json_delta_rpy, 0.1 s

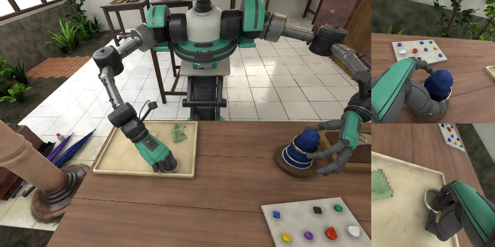R 644 -119 2, 0 -1 -100, 48 87 -1, 6, tips 17 32 106, 18 62 108, 6 43 74, -10 40 66, -21 39 59. L 606 323 89, -6 -76 -64, -100 0 8, 83, tips 15 -7 124, 21 -85 125, 4 -126 120, -15 -126 112, -35 -118 92. Base. Camera 951 39 515, -70 -14 -70, -11 99 -9

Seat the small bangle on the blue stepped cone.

{"left": {"position": {"x": -0.1, "y": -0.1, "z": -1.1}, "rotation": {"roll": 2.4, "pitch": -0.1, "yaw": 0.0}, "grip": 0.71}}
